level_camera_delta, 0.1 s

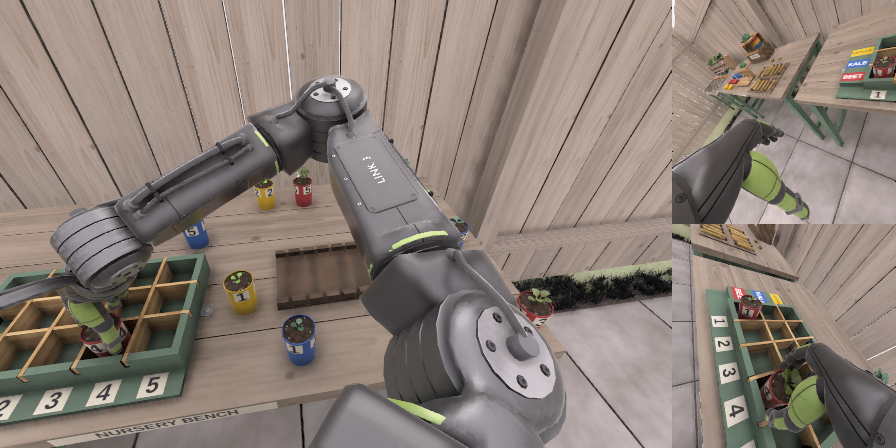R -343 392 250, -9 99 -12, -81 -1 59, 61, tips 15 9 124, 23 84 126, 6 85 125, -10 40 66, -22 39 60. L -538 248 -143, 0 100 1, 90 0 -44, 96, tips 15 12 123, 21 -106 124, 4 -106 125, -13 -107 122, -28 -104 102. Base. Head -59 38. Camera 1286, 0 61 79, 100 0 0

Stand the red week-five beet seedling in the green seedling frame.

R500496500500500500502t500499500i500502500m500502500r500500500l501500500 L500500500 B500500500
